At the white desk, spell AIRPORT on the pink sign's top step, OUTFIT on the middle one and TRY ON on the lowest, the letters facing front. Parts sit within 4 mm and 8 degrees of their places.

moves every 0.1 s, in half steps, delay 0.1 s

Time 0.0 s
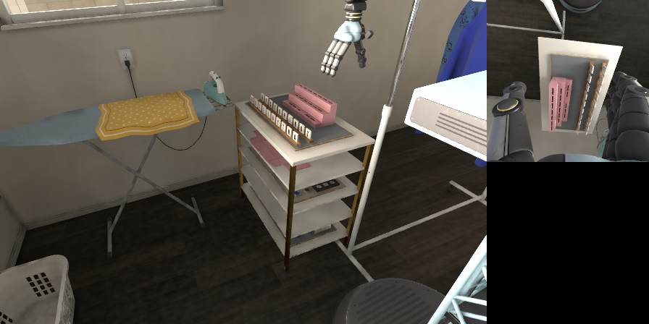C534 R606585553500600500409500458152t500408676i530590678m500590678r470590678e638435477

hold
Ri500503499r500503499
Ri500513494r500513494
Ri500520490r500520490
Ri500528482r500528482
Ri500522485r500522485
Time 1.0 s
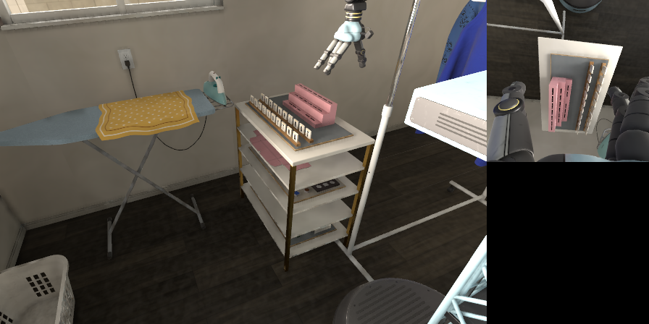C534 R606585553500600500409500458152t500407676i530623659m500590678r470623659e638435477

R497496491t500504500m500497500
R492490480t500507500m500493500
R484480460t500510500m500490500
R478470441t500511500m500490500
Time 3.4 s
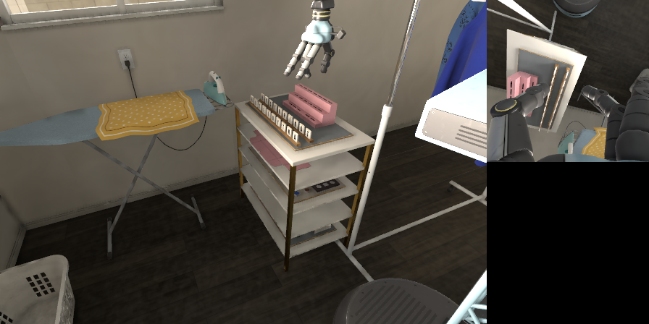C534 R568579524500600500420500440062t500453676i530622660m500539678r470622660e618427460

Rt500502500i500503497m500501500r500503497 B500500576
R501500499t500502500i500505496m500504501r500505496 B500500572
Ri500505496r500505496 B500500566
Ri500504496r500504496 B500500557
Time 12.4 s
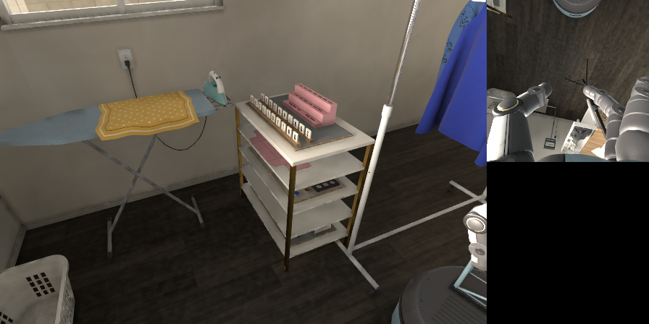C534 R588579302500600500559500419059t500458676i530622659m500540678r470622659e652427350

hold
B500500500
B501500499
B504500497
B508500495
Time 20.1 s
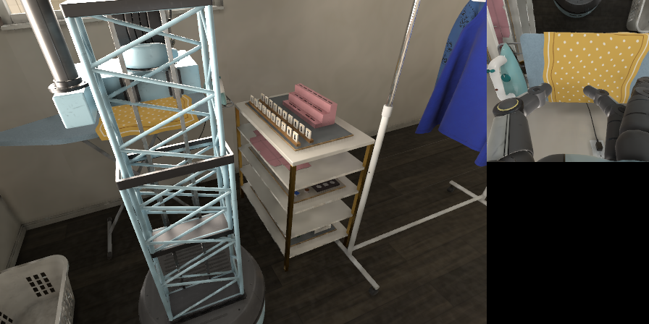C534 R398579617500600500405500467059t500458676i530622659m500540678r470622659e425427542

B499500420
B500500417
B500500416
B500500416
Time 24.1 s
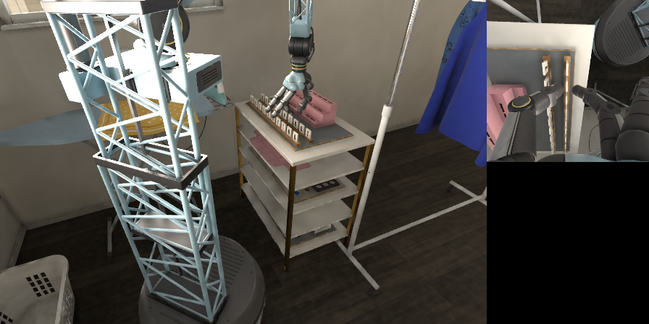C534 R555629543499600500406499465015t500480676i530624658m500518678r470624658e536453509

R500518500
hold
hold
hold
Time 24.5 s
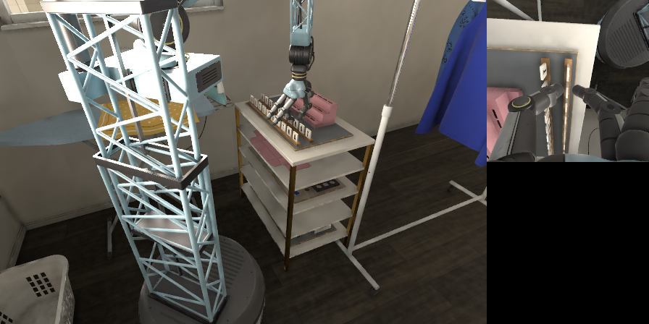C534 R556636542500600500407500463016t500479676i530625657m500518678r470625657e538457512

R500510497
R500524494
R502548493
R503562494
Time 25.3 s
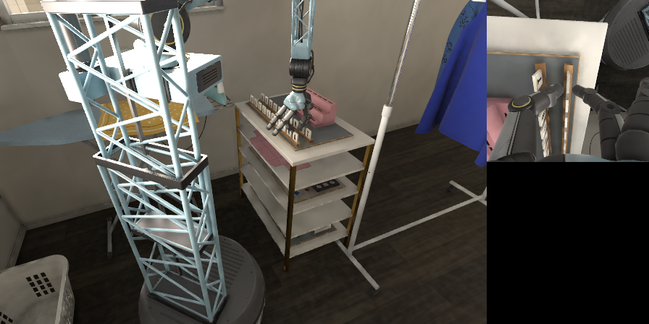C534 R557650541500600500407500463016t500479676i530625657m500518678r470625657e542469518

R500518500t500505500m500495500
R500514500t500505500
R500510500t500505500m500495500
R500508500t500505500m500495500
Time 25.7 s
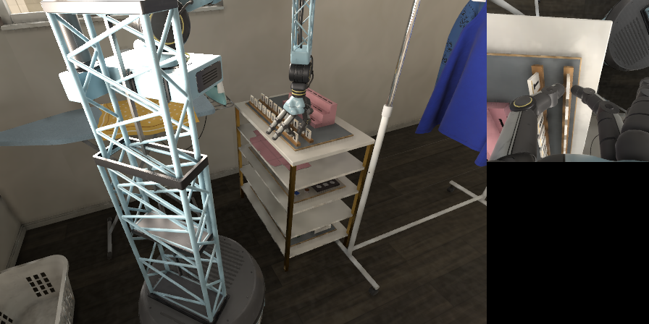C534 R557654541500600500407500463011t500482676i530625657m500516678r470625657e543473520

Rt500505500m500495500
Rt500501500m500499500
Rt500502499i500498502m500495498r500498502
Rt500505497i500495505m500490495r500494505
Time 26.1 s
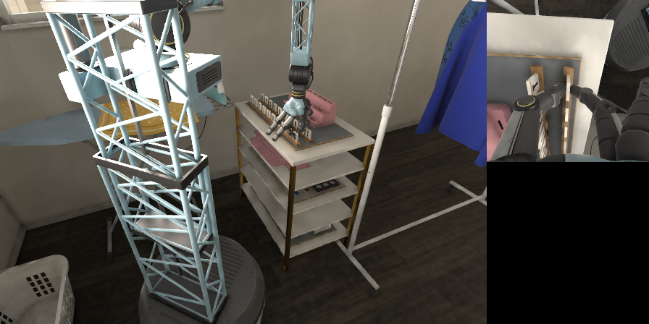C534 R557656541500600500407500463003t500486676i530625657m500512679r470625657e543473521

Rt500507496i500493506m500488494r500493506
R500494500i500492507r500493506
R500486500t500508497i500492506m500489495r500492506
R500472500i500492506r500492506
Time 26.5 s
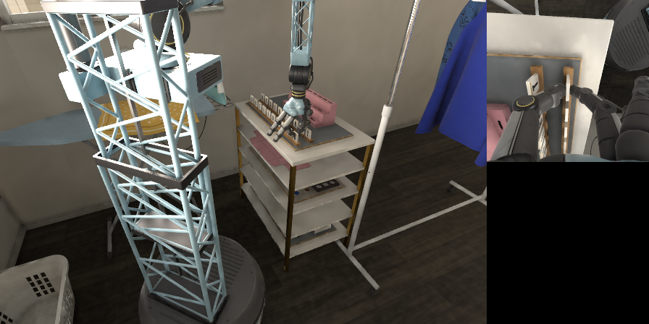C534 R557655541500600500407500463001t500486675i530619662m500511677r470619662e543473521

R500458500i500492506r500492506e485462490
R501440507i500492505r500492505e479448484
R504422521e475436474
R507414543501500499500e474436472
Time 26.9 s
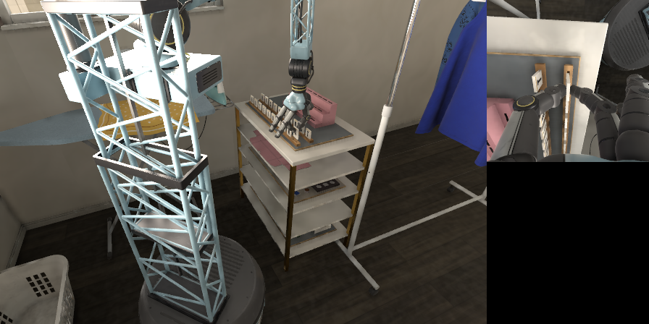C534 R557648541500600500407500463001t500487675i530609669m500511678r470610669e540466519

R512418565503498497500i500495503r500495503e472446485
R516432587504498496500i500494503r500494503e473462501
R520446600506500495500e476478515
R521458607507500493500e477490525
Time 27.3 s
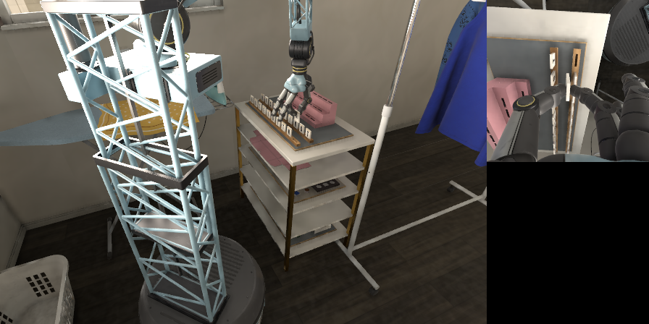C534 R559633551502600502407502462001t500487675i530604672m500511678r470604672e535455515

R521464610507500493500i500496502r500496502e478498532
R519472611509498492500e479506539
R522478611509498492500e479510542
R522484611510498490500e480516546
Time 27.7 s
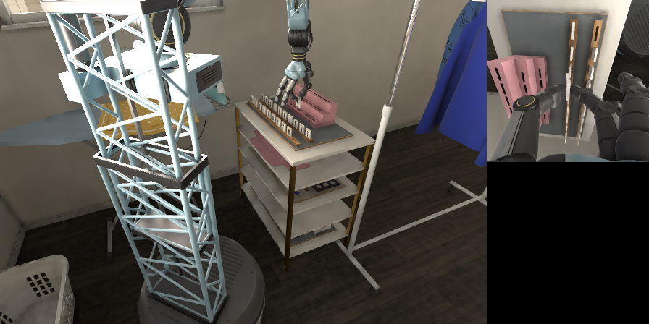C534 R563624575507600507408509462001t500487675i530598675m500511678r470598675e530454521

R522486614510500490500e482520548
R522488614510500490500e482524548
R522492614510498490500e483530549
R521496612509498489500e483536552
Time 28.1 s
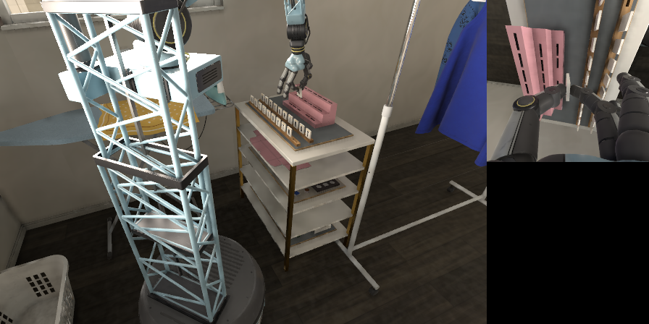C534 R567621598512598513409516463001t500487675i530597676m500511678r470597676e527458530

R522496614509500489500e483538552
R524500612509500492500e486546552
R524502612509498492500
R524508612507498493500
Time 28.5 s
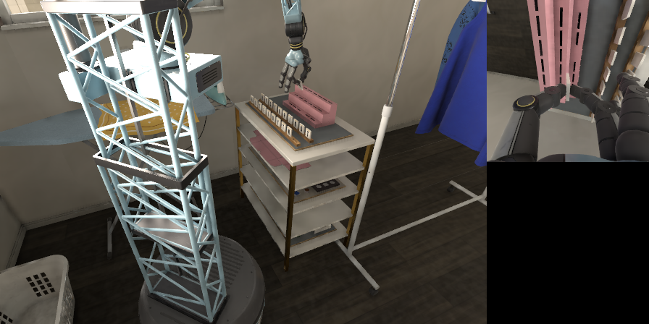C534 R571620621518597518410524463001t500487675i530597676m500511678r470597676e524466540

R522510614507500493500
R522516608506500495500
R522520600
R516522578503500497500
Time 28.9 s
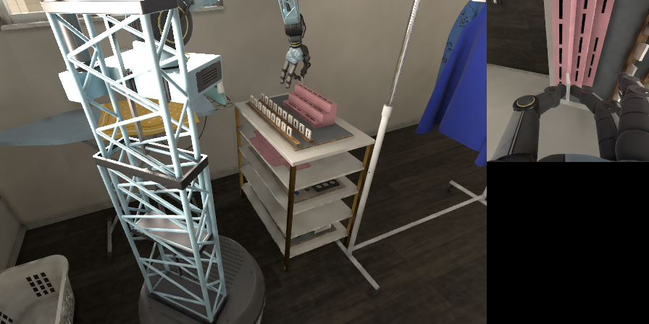C534 R576622644521595522411528464001t500487675i530597676m500511678r470597676e523480550

R511522550
R506516524
hold
hold
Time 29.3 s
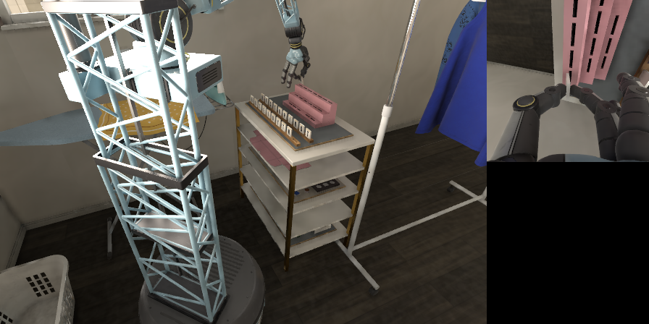C534 R578626656522595523411529464001t500487675i530597676m500511678r470597676e522492555

hold
hold
hold
hold
R501500499
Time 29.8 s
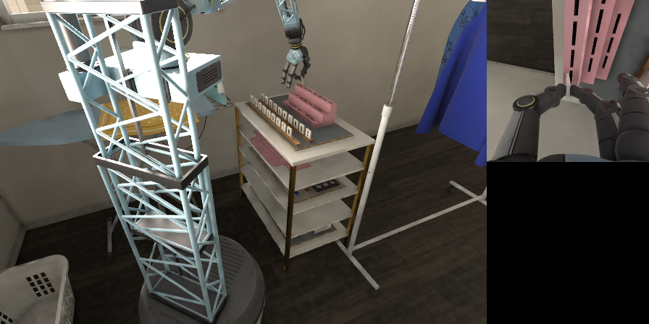C534 R578626656522595524412530464001t500487675i530597676m500511678r470597676e522492555

hold
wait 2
R497504500501500499500
R496508501502500496500
R493510498
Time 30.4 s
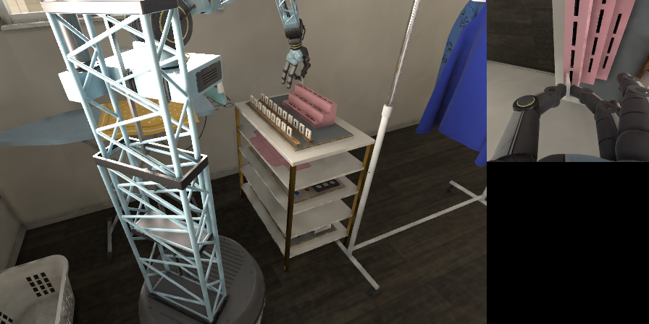C534 R578627656523594524412530464001t500487675i530597676m500511678r470597676e522492555

R492508497
R493506496
R495506494
R500506492498500504500
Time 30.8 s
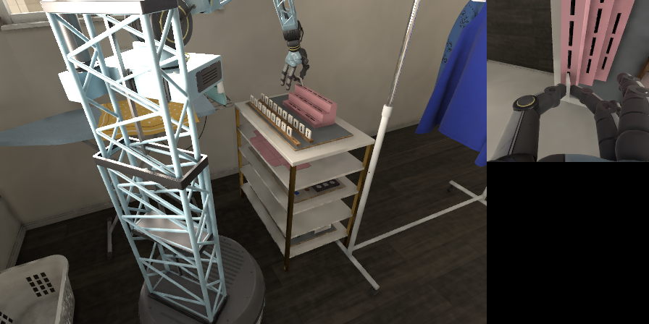C534 R577628655524594524412532464001t500487675i530597676m500511678r470597676e521492557

R506504492496500507500
R511506500487502512500
R511510514477504513500
R507510516477504511500t500503499m500494498r500499500
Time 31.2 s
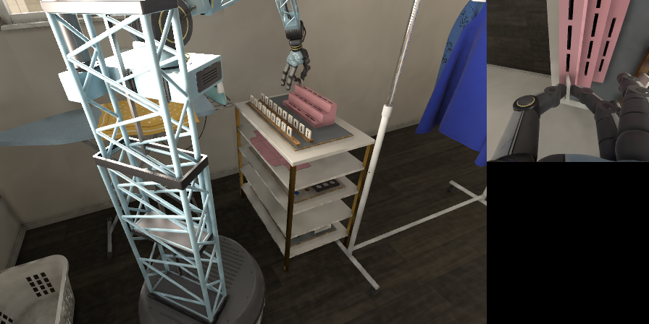C534 R578629654519596519410524463001t500487675i530597676m500511678r470597676e523495556

R500506508t500499500m500499500r500501500
R497502497m500501500r500501500
R500502494t500499500
Rm500501500r500499500
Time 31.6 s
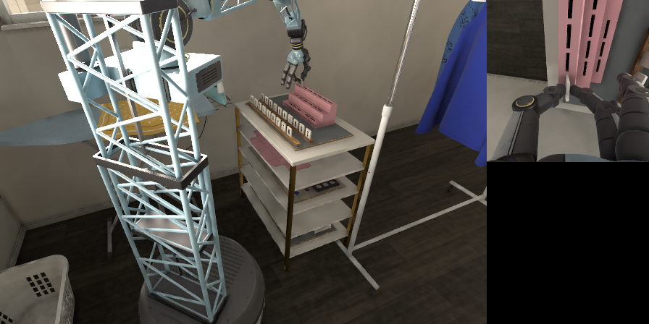C534 R578630656516598511409519463004t500485676i530597676m500512678r470598676e522505559

R497502500t500499500m500502500
R497500500
hold
Rt500500499
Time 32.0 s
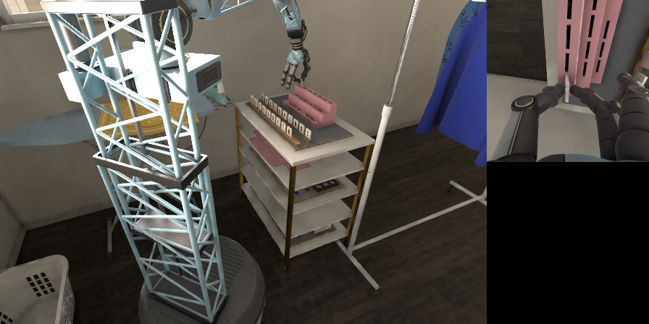C534 R578630656516598511409519463007t500484676i530597676m500514678r470596676e522505559

R499500501
hold
hold
hold
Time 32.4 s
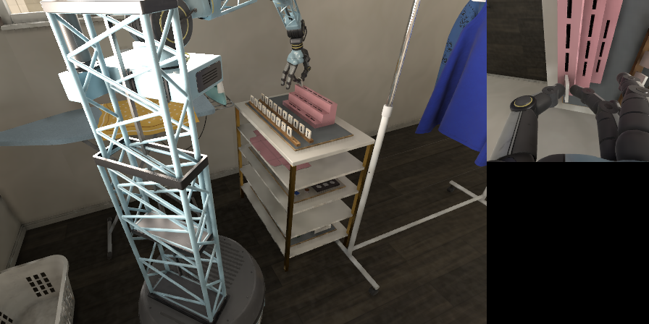C534 R578631656516598511409519463008t500483675i530597676m500514678r470596676e522505559

R499492499
R496482498
R494468497
R489462491t500500499m500502500
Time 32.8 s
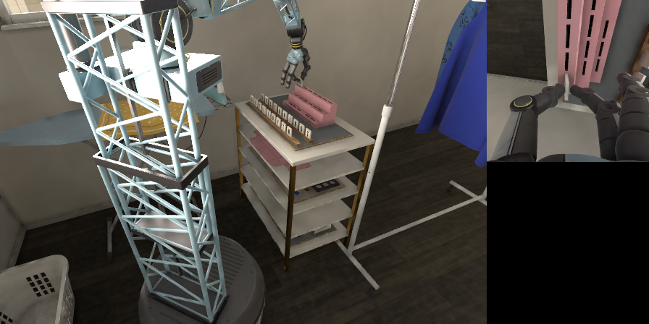C534 R577629656516598511409519463008t500483675i530597676m500514678r470596676e522503558

R468476469499500501500t500497500i500510494m500504500r500511494
R444500443497500503500i500517490r500517490
R424518426496500507500t500497501i500518489r500519488
R419526420494500508500i500517488r500516489
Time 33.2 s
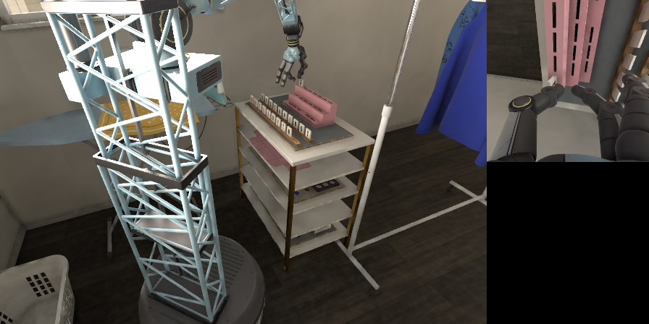C534 R570626648515598510409518463013t500481675i530608670m500517678r470608669e521492556

R419532417493502513500i500513490r500512491
R418536418491502514500r500508493
R419538420491500514500i500505496r500505496
R419540420491500514500i500502498
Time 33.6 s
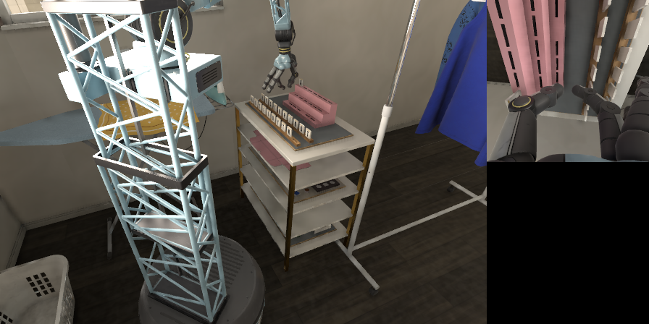C534 R554632631508600505408509463014t500480676i530623659m500518678r470622659e520481552

R420542421491500511500i500501499
R423546421493500510500
R429550427496500507500
R438550437
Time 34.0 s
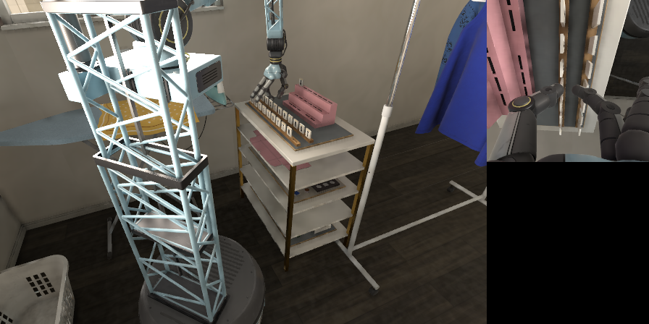C534 R540640617502600501407502463015t500480676i530624657m500518678r470625657e520477551

R456542456
R474532475499500501500e490512515
R492518491
hold
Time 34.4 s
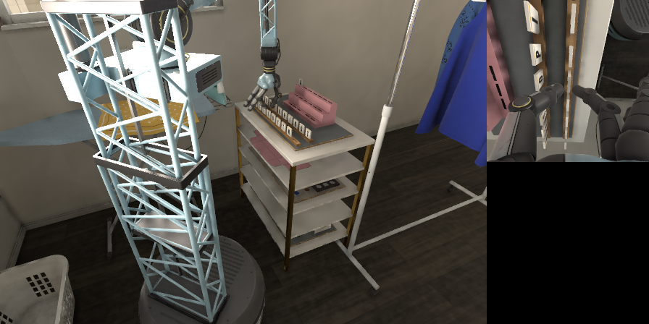C534 R530649607500600500407500463015t500480676i530624657m500518678r470624657e518478553

hold
hold
hold
R500512500
R499522501t500501500m500499500
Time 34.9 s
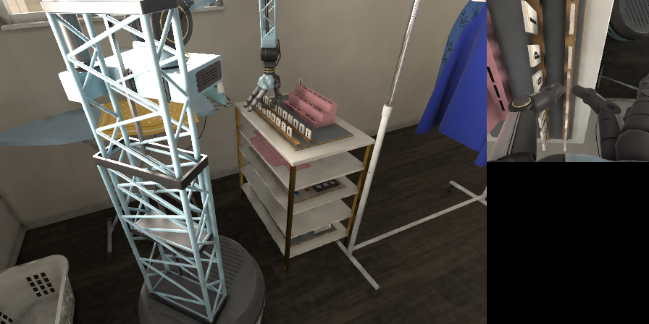C534 R530649607500600500407500463015t500480676i530624657m500518678r470624657e518479554

R499528501t500505500m500495500
R500524503
R500518500t500505500m500495500
R499510499t500505500m500495500
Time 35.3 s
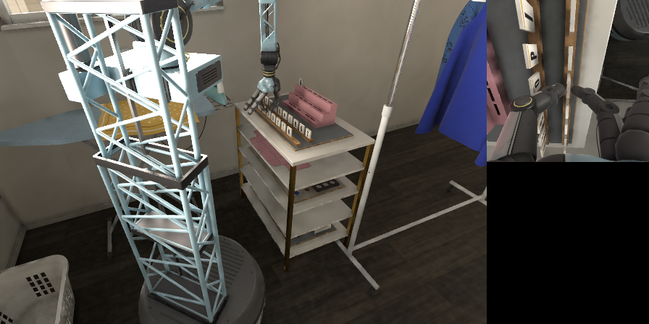C534 R530654607500600500407500463010t500482676i530624657m500516678r470624657e518483555

R500504500t500505500m500495500
Rt500501500m500499500
Rt500502498i500498502m500495497r500499501
Rt500505497i500493506m500490495r500495504
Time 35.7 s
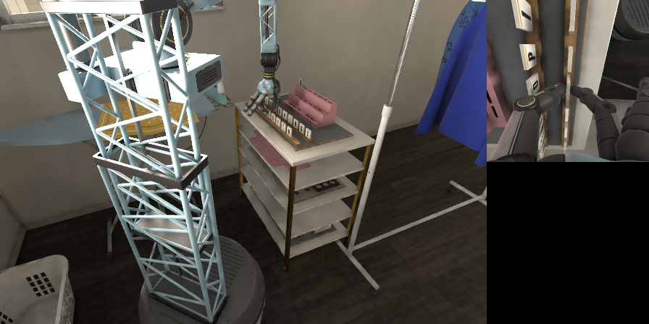C534 R530656607500600500407500463003t500486676i530624657m500512679r470624657e518484556

Rt500507497m500488495r500491508
R500494500i500492506
R500484500i500492506r500492506
R500470500i500492506r500492506
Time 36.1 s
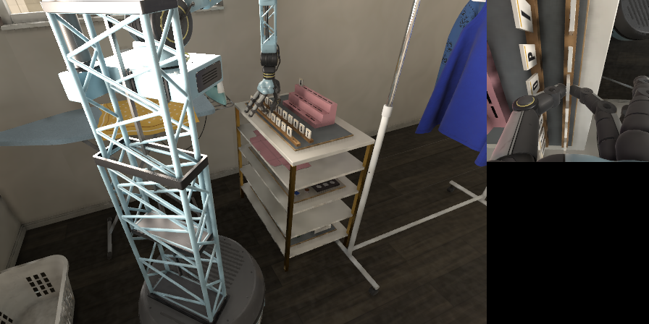C534 R530656607500600500407500463001t500487675i530617663m500511678r470617663e518484556

R500458500i500492505r500492505
R511446506i500492505r500492505
R531436521501498499500i500492505
R554434537506498495500i500492505r500494504
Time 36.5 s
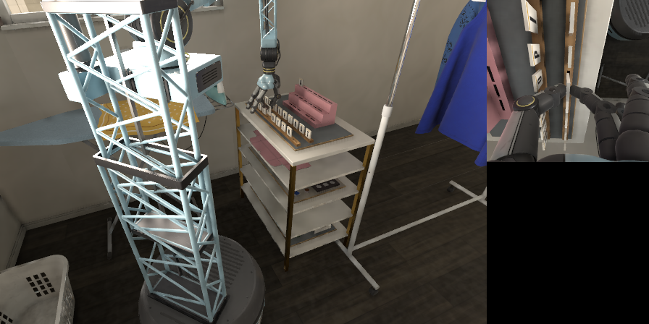C534 R530648608500600500407500463001t500487675i530608670m500511678r470607670e518477553

R572438550509498492500i500492504r500494503
R583446559512500489500
R589454562515500486500
R593460564517498484500i500497501r500497501
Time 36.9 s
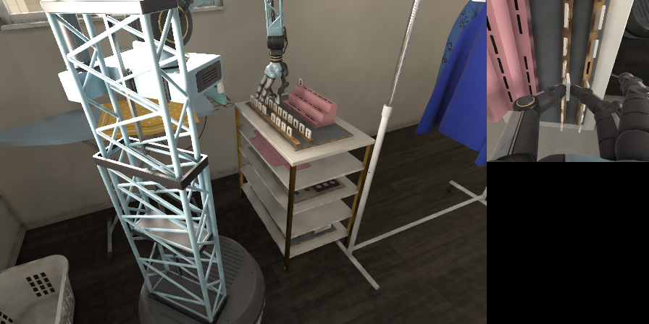C534 R543635617505600505408507462001t500487675i530598675m500511678r470600674e520473549

R593464564517498484500i500497501r500496502
R594468565516498485500
R596472567516498485500r500496501e505524509
R591480565513498485500e508534512
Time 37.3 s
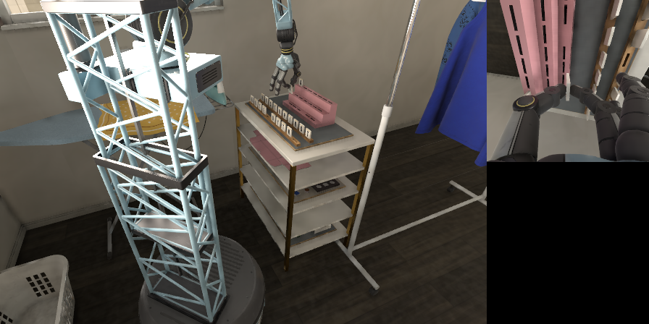C534 R562628630515598516410520462001t500487675i530595676m500511678r470597676e522474548

R586488562510500488500e515546510
R569500550e518552508
R547512533e517548506
R521516516e510532505
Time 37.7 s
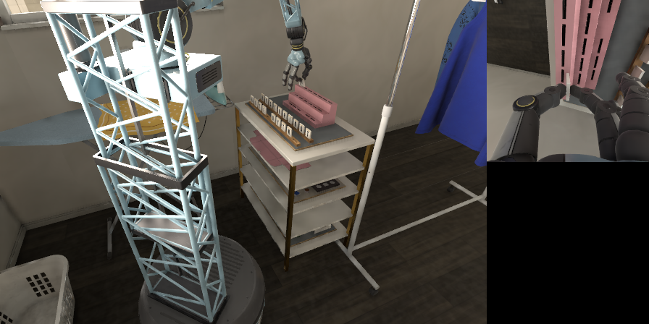C534 R578625642521595522411529463001t500487675i530595676m500511678r470594676e525483549

R505508506e503512503
Re499500501
R500500500501500499500
hold
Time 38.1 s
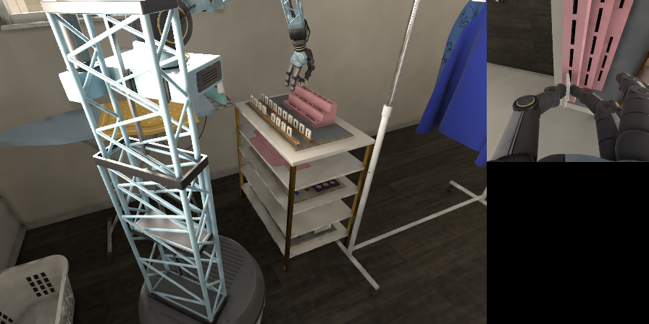C534 R582627645522595523412529464001t500487675i530595676m500511678r470594676e526487550

hold
R497502497501500499500
R493506496502500496500
R492510494
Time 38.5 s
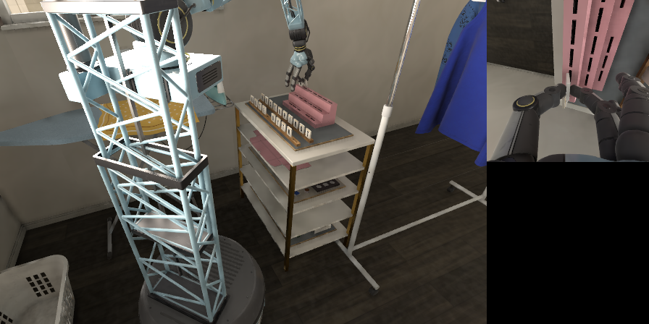C534 R582627645522595524412530464001t500487675i530595676m500511678r470594676e526487550

R493510496
R499508493498500504500
R506506492496500507500
R513506502486502511500
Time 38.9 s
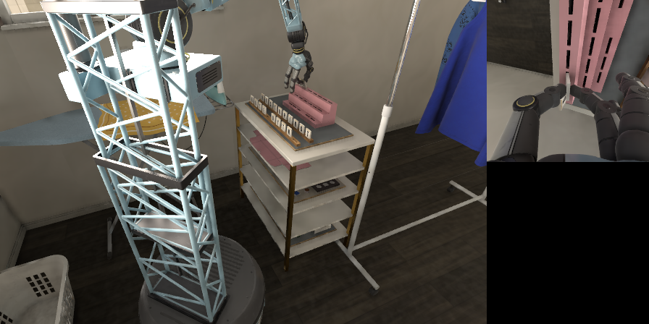C534 R581629644524594524412531464001t500487675i530595676m500511678r470594676e525487551

R512508516474504513500t500505498m500491496
R505508517477504511500t500502500m500497499
R497506506t500499500m500501500
hold
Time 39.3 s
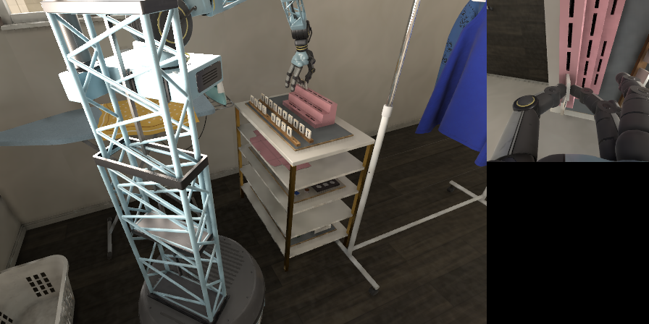C534 R583630646516598511409519462001t500487675i530595676m500511678r470594676e528498552

R500502494t500499500m500501500
R500504500m500501500
Rt500499499i500504498m500502500r500504498
R497498500
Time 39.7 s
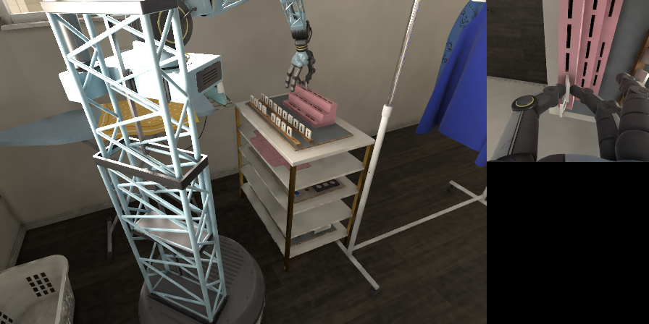C534 R583631645516598510409519462005t500485676i530595676m500513678r470594676e527498553

Rt500499499
hold
R500494500
R499488499t500501500
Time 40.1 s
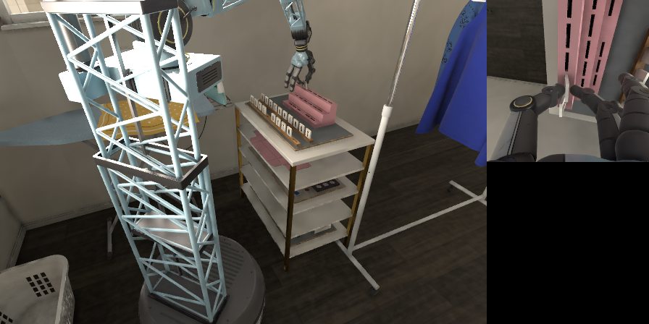C534 R582631645516598510409519462008t500483675i530598674m500514678r470597674e527498553

R494476497
R493466496
R480462499t500497500i500503498m500504500r500504499
R457474510500500503500i500513493r500515492
